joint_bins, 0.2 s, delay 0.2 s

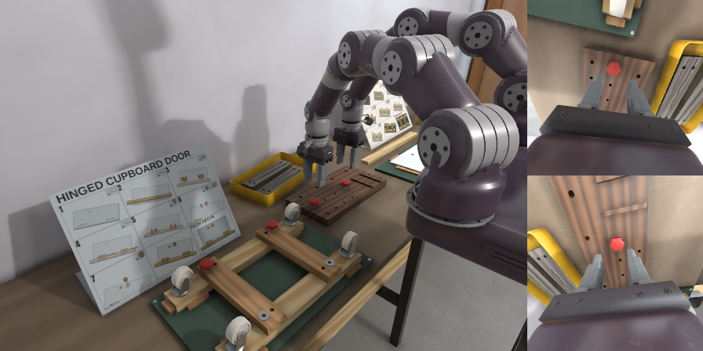R joints 2 44 31 74 0 30 -92, 504 -206 116, 1 0 -100, -100 0 -1, 43. L joints -26 55 23 61 0 41 -63, 504 -31 116, 0 1 -100, 100 0 0, 43. Torso joints 843. Base. Camera -75 728 636, 65 -60 -47, -69 -72 -3

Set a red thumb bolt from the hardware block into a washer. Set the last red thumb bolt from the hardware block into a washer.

128 143 130 119 128 120 128 115 128 142 129 120 129 119 126 116 128 128 128 128
